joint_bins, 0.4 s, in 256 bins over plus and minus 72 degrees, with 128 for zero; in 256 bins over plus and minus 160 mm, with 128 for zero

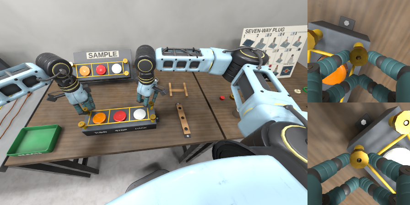R joints 85 45 -86 112 87 -92 -55, 431 -140 96, 0 0 -100, -54 84 0, 19, tips 18 -17 131, 19 18 131, -19 6 127, -19 -6 127. L joints 97 32 -100 90 -84 83 57, 506 118 97, 0 -1 -100, 100 0 0, 19, tips 18 17 131, 19 -18 131, -19 -6 127, -19 6 127. Torso joints 688. Base. Camera 122 -30 529, 54 -24 -80, -41 -91 0

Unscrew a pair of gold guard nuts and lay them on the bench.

126 128 130 128 127 127 125 15 128 117 132 128 144 134 128 133 130 128 122 130 127 128 129 127 128 129 130 15 128 138 132 128 110 135 128 121 131 128 134 131 129 128 128 128
